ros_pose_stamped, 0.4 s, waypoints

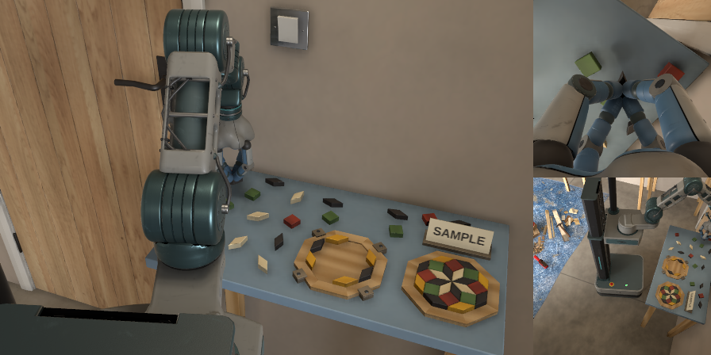R 644 12 863, 1 0 -100, 85 -52 1, 6, tips 0 -12 157, 14 0 157, 0 13 157, -12 0 157. Base. Camera -432 -164 1626, 81 7 -58, 8 -100 -1
pose: {position: {x: 0.6436, y: 0.0118, z: 0.8633}, orientation: {x: 0.872, y: 0.490, z: 0.002, w: 0.002}}
gripper: {position: 0.0060}
thumb: {thumb_x: 0.0000, thumb_y: -0.0123, thumb_z: 0.1570}
index: {index_x: 0.0136, index_y: 0.0000, index_z: 0.1572}
middle: {middle_x: 0.0000, middle_y: 0.0126, middle_z: 0.1572}
ring: {ring_x: -0.0117, ring_y: 0.0000, ring_z: 0.1568}
base: {forward: 0.0000, left: 0.0000, turn_left: 0.000}

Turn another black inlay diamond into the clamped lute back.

pose: {position: {x: 0.5934, y: -0.0711, z: 0.8664}, orientation: {x: 0.922, y: 0.387, z: 0.001, w: 0.002}}
gripper: {position: 0.0000}
thumb: {thumb_x: 0.0000, thumb_y: -0.0013, thumb_z: 0.1513}
index: {index_x: -0.0035, index_y: 0.0000, index_z: 0.1474}
middle: {middle_x: 0.0000, middle_y: -0.0044, middle_z: 0.1474}
ring: {ring_x: 0.0034, ring_y: 0.0000, ring_z: 0.1479}
base: {forward: 0.0001, left: 0.0000, turn_left: 0.000}
